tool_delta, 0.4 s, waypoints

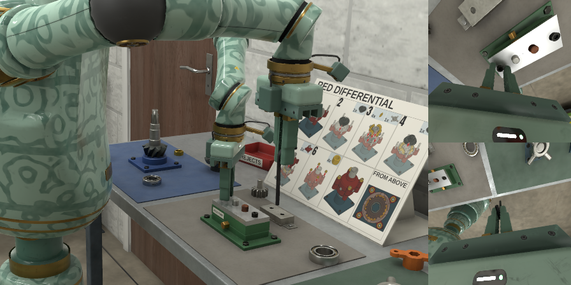R 120 291 959, 0 100 1, 51 0 -86, 5. L 42 473 1275, 0 100 0, -28 0 -96, 19. Base. Camera 540, 1 27 96, 100 -3 0

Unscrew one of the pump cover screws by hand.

R500500500500500500495 L501500500500500608500 B500500500
